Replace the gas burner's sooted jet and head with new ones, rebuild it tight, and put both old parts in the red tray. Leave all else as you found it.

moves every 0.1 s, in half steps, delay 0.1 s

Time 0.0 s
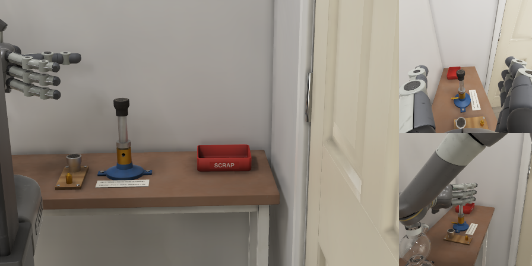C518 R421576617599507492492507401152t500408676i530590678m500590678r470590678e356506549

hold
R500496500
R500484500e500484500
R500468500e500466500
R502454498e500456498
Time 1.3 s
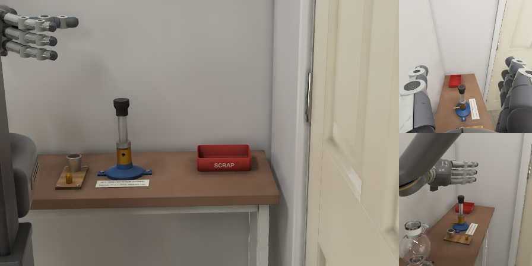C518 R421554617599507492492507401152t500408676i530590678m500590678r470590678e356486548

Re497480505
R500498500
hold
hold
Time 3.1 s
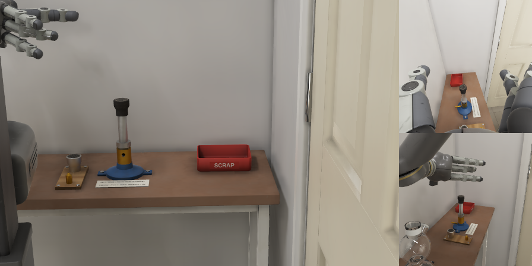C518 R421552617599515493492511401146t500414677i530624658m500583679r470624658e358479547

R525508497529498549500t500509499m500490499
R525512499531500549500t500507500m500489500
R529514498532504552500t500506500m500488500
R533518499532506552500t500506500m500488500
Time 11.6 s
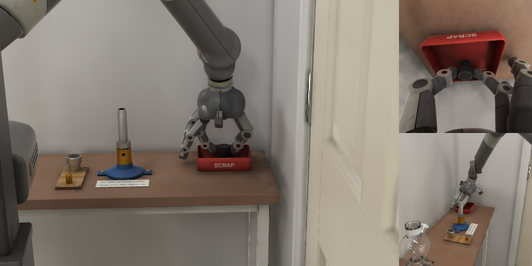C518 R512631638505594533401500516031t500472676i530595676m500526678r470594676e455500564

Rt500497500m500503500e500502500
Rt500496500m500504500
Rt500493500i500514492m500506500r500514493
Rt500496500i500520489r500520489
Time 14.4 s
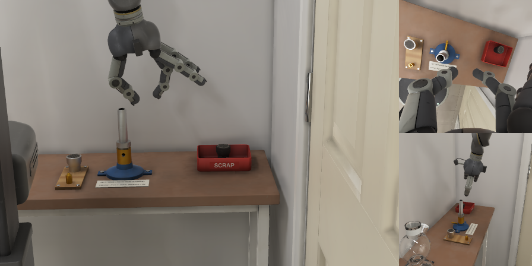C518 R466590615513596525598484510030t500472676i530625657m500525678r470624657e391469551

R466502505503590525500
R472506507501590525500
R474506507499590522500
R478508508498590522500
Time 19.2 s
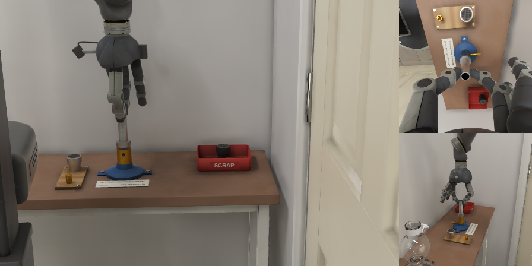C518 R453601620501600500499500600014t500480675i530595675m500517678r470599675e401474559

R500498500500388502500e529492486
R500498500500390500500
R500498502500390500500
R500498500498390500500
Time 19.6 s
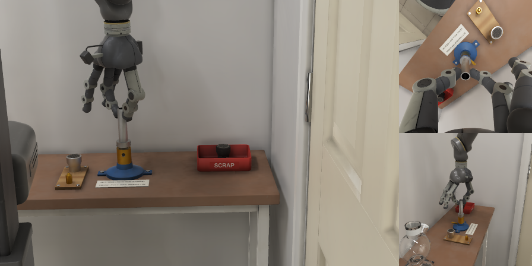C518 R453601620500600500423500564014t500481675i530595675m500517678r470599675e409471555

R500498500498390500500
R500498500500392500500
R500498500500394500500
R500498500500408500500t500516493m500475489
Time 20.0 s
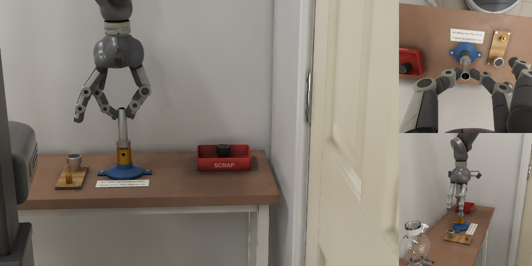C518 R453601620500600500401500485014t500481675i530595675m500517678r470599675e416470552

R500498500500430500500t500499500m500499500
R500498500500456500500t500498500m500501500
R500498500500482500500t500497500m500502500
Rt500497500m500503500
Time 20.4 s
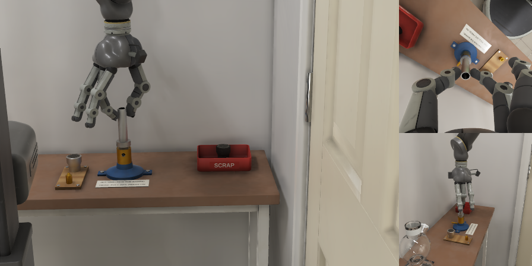C518 R453601620500600500418500442018t500478676i530595675m500520678r470599675e420470550

R500500498500500500500t500494500i500508496m500505500r500507496
Rt500495500i500515492m500505499r500514491
Ri500522487m500504500r500519488
Ri500519488m500502500r500518487
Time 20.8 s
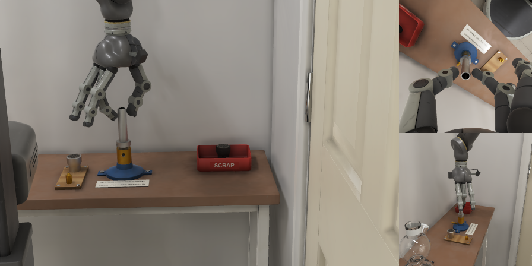C518 R453601620500600500419500442028t500473676i530605671m500525678r470607670e420470550

R500500500500512500500i500514490r500513490e491502506
R500500500500534500500i500508493
R498500502500560500500i500505496r500504496
R500502500500586500500
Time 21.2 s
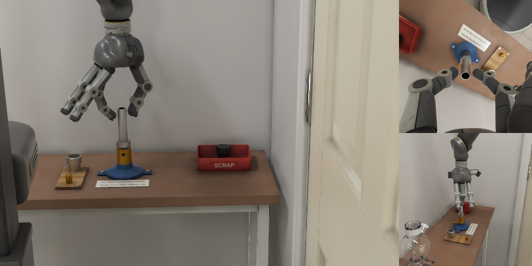C518 R453601620500600500410500457030t500472676i530622659m500526678r470623659e418470551

R500500500500602500500
R500500500500608500500
R500500500500610500500
R500500500500610500500e468508518
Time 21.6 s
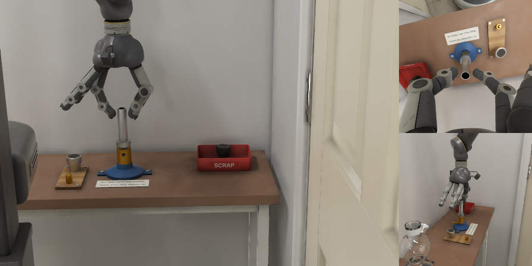C518 R453601620500600500406500533030t500472676i530625657m500526678r470624657e413471553

R500500500500610500500
R500500502500610500500
R500500500500612500500
R500500500500610500500
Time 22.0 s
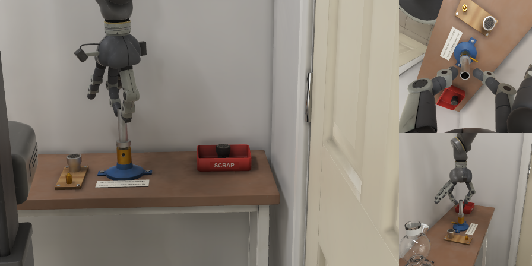C518 R453601620500600500464500593030t500472676i530624657m500526678r470624657e407472556

R500500498500610500500e463514519
R500500498500612500500
R500500500500614500500
R500500500500616500500
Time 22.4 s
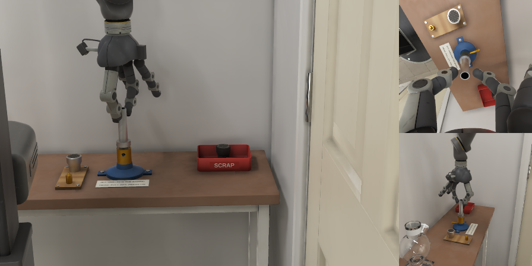C518 R453601620500600500547500588030t500472676i530624657m500526678r470624657e399475560

R502500500500616500500e454526525
R500500500500614500500
R498500500500614500500
R500500498500616500500
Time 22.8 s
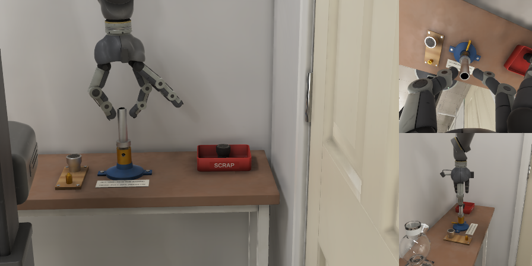C518 R453601620500600500598500518030t500472676i530624657m500526678r470624657e389480566

R500502498500616500500e447544530
R500502500500616500500
R498500500500614500500
R500500498500614500500
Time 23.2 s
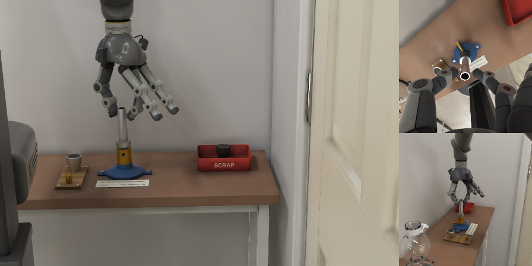C518 R453601620500600500576500435030t500472676i530624657m500526678r470624657e378489572

R500500498500616500500
R500502500500616500500e455570532
R500502500500614500500
R500500500500616500500
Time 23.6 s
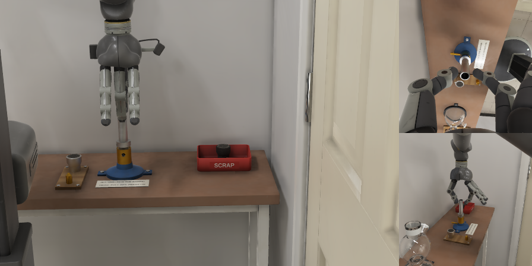C518 R453601620500600500496500400030t500472676i530624657m500526678r470624657e368503579

R500500500500616500500
R498502500500614500500
R500502502500612502500t500503500m500497500
R500500500500590502500t500504500m500495500
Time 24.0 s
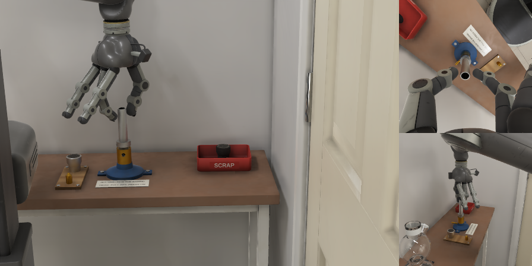C518 R453601620500600500420501440030t500472676i530624657m500526678r470624657e361519584

R502500500500562500500t500504500m500495500
R500500500500534500500t500504500m500495500
Rt500504500m500495500
Rt500504500m500495500
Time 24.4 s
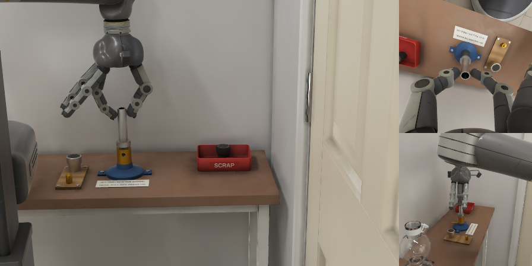C518 R453601620500600500403500477020t500477676i530624657m500520678r470624657e360528587

Rt500499500m500499499
R500500500500496500500t500506498i500499501m500488496r500497503
R500500498500480500500t500514494i500495504m500477489r500494505
R500500498500456500500t500520492i500491507m500469485r500493506
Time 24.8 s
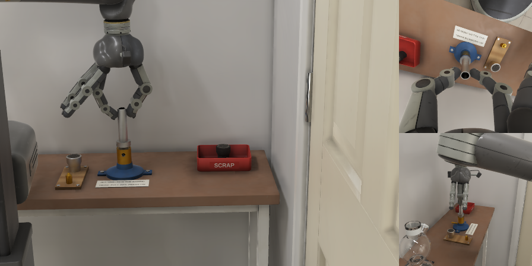C518 R453601620500600500403500474017t500478675i530624658m500518678r470623658e360528586

R502500498500424500500i500492507r500492506e508458489
R502498498500398500500t500520492i500492506r500492506
R502498498500386500500i500492506r500492506
R502498498500384500500i500492505r500492505
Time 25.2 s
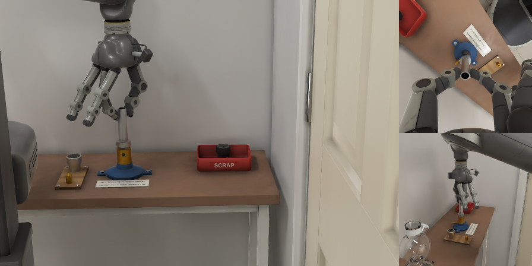C518 R453601620500600500438500422015t500479675i530614666m500517677r470614665e362518584

R502498498500384498500i500492505r500492505
R502498500500384498500i500492505r500492505
R502498500500384500500i500492505r500492505
R504498501500384500500r500492505
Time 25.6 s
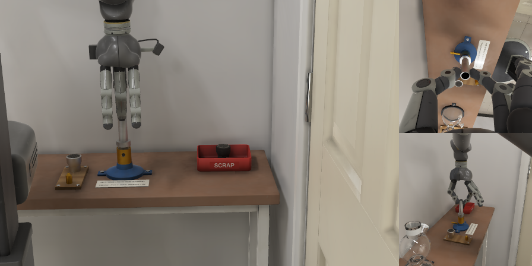C518 R453601620500600500522500403014t500480675i530605672m500517677r470605671e368502578

R504498501500384500500r500493504
R504498501500386500500e544450472
R502498500500384500500
R502498502500384500500
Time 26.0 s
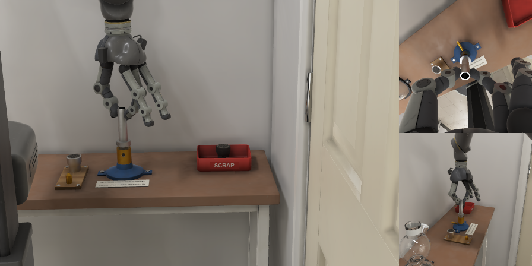C518 R453601620500600499590500456014t500479675i530600675m500517677r470597676e379489572

R502498502500384500500
R502498502502384500500
R502498502500386502500e546472477
R502498502500386500500
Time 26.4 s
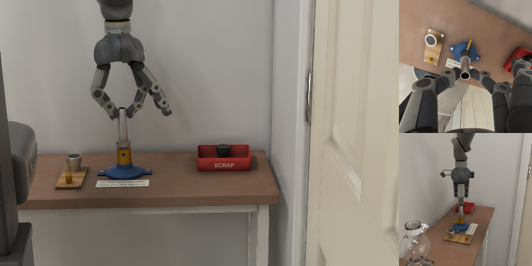C518 R453601620500600500590500543014t500479675i530600675m500517677r470597676e390479565

R500498502500384500500
R500500502500384502500
R500500502500386502500
R500498500500390500500e532488484
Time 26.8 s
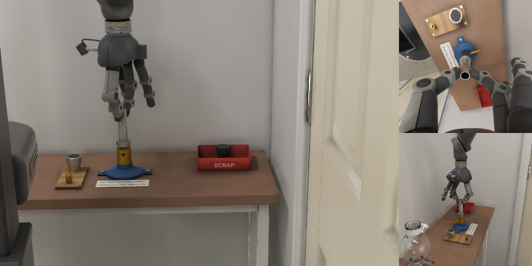C518 R453601620500600500523500597014t500479675i530600675m500517677r470597676e400475560

R498498500500390500500
R498500500500390500500
R500500500500390500500
R500498500500390500500
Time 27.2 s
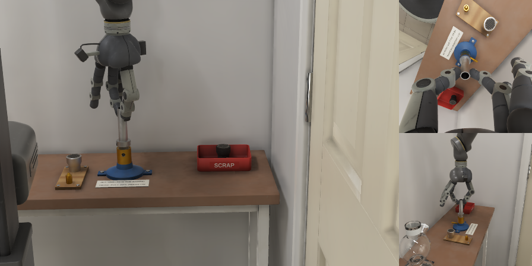C518 R453601620500600500442500582014t500479675i530600675m500517677r470597676e407472556

R500498498498390500500
R500500498498390500500
R500500498500390502500e522496490
R500498498500392502500
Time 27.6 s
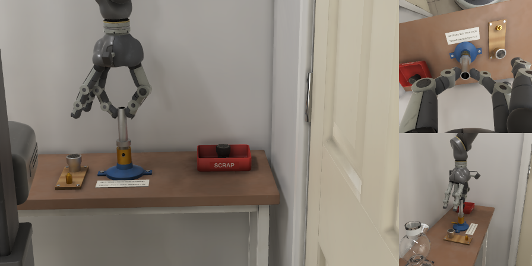C518 R453601620500600500400500510014t500479675i530600675m500517677r470597676e414471553

R500500498500404500500t500512495m500481492
R500500498500424500500t500502499m500496499
R500498498500450500500t500499500m500501500
R500500498500478500500t500497500m500502500
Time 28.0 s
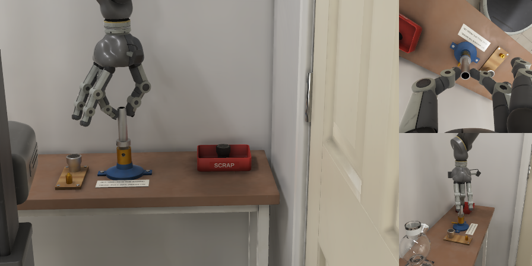C518 R453601620500600500416500446016t500479675i530600675m500518678r470597676e418470551

Rt500496500m500503500
R500500500t500495500i500504497m500505500r500505497
Rt500495500i500513492m500505500r500515491
R500500500t500497500i500515490r500520487
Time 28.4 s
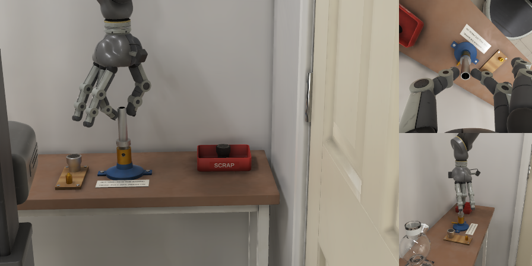C518 R453601620500600500419500442025t500474675i530601674m500523678r470599675e419470550

R500500500500508500500i500516489
R500500500500528500500i500513490r500514490
R500500500500554500500i500510492r500510493
R498500500500582500500
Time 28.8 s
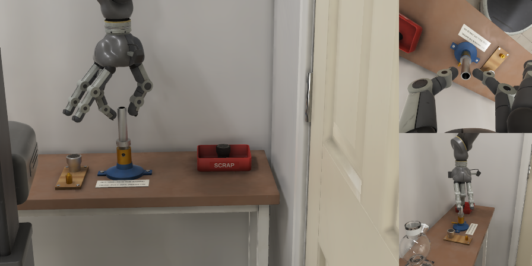C518 R453601620500600500411500455030t500472675i530620661m500525678r470620661e419470550

R498500500500600500500i500503497r500502498
R500500500498608500500r500501499
R500500500498610500500i500501499r500502498e468506516
R500500502500610500500r500503497
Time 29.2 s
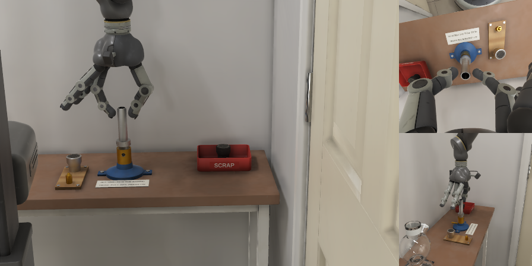C518 R453601620500600500405500530030t500472675i530624657m500525678r470622659e414470553

R500500502500610500500
R502500500500610500500r500504497
R500500500500610500500r500504496e464508515
R500500498500610500500r500503497
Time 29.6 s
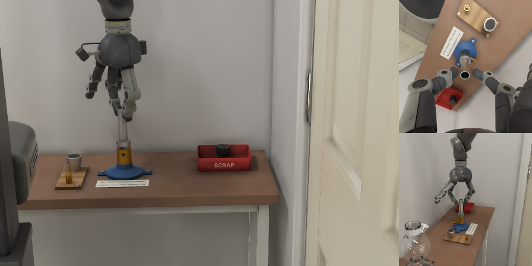C518 R453601620500600500460500592030t500472675i530625657m500525678r470623658e408472556

R500500500500610500500r500501499
R502500498500612500500
R500500500500614500500
R498500500500614500500e454520523
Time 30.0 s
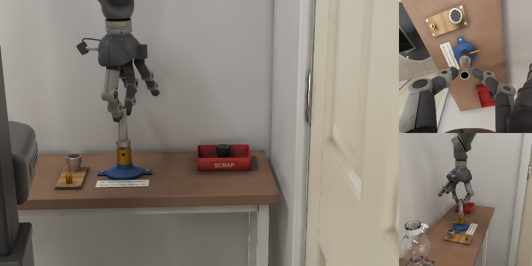C518 R453601620500600500543500590030t500472675i530625657m500525678r470625656e400474560

R500500500500616500500
R500500500498616500500
R500500498498616500500
R500500498500616500500e448536526
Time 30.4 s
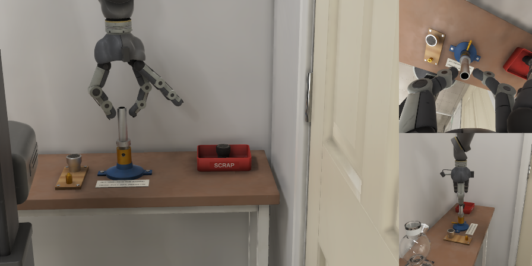C518 R453601620500600500597501523030t500472675i530625657m500525678r470625657e390479565

R500502498500614500500
R500502500500614500500
R500500500500616498500
R498500500500616500500
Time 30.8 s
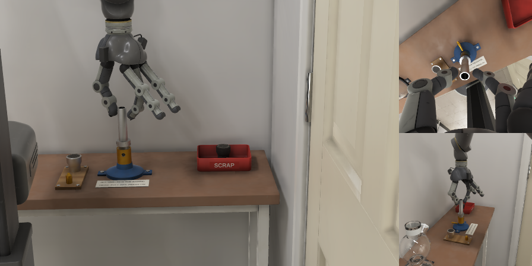C518 R453601620500600500579500438030t500472675i530625657m500525678r470625657e379488571

R498500500500614500500
R500502500500614500500e455568532
R500502500500616500500
R500502500500616500500
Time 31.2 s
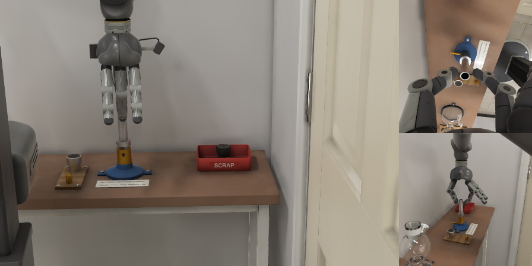C518 R453601620500600500501500400030t500472675i530625657m500525678r470625657e369501578

R500500500500616500500
R500500500500614500500
R500500500500614502500t500501500m500498500
R500502500500596502500t500504500m500495500
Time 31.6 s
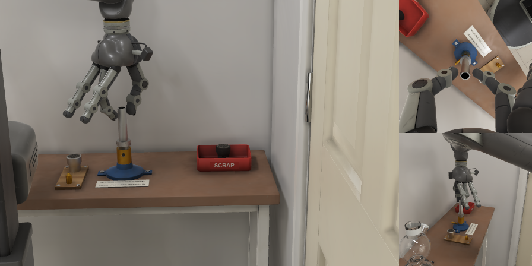C518 R453601620500600500423501436030t500472675i530625657m500525678r470625657e362517583

R500502500500568500500
R500500500500538500500t500504500m500495500
R500500500500514500500t500504500m500495500
Rt500504500m500495500
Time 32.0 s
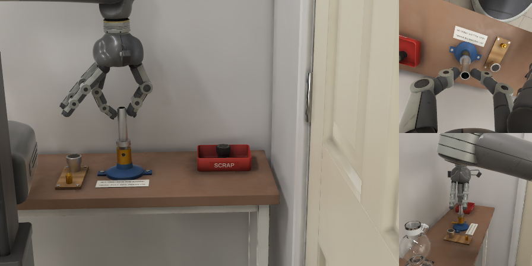C518 R453601620500600500403500477021t500476675i530625657m500520678r470625657e360528586

R500500500t500504501m500499500
Rt500503499i500499501m500492497r500499501
R500500500500484500500t500511496i500493506m500480492r500493506
R500500500500462500500t500518492m500470485
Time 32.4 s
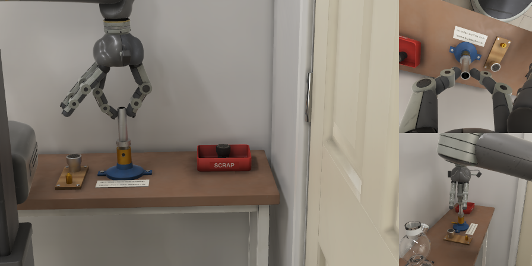C518 R453601620500600500403500475017t500478676i530624657m500519678r470625657e360528586

R500500498500430500500t500519491i500492506m500469484r500493506e508460489
R502500498500402500500t500520491i500492506m500468484r500492506
R502498498500388500500i500492506m500469485r500492506
R502498498500384500500i500492505r500492506
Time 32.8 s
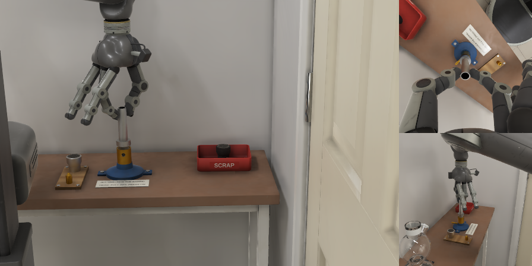C518 R453601620500600500434500425015t500479675i530614665m500517677r470615665e362519584

R502498498500384500500i500492505r500492505
R502498500500384500500i500492505r500492505
R502498500500384498500i500492505r500493504
R502498500500384498500i500492505r500493504e538440473
